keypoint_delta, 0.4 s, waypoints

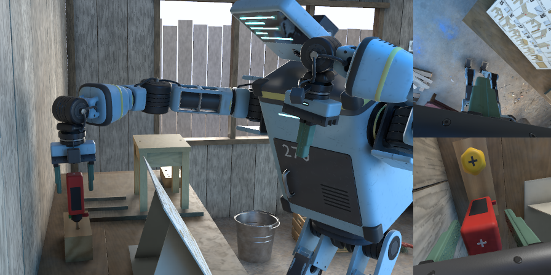R -339 416 1285, 2 100 2, 95 -2 30, 70. L 210 246 1044, -10 99 11, -67 -15 73, 0. Base. Camera 1405, 0 21 98, 100 -2 0

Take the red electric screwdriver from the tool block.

R501532500500499500500500500 L500500500497499503503500497 B500500500
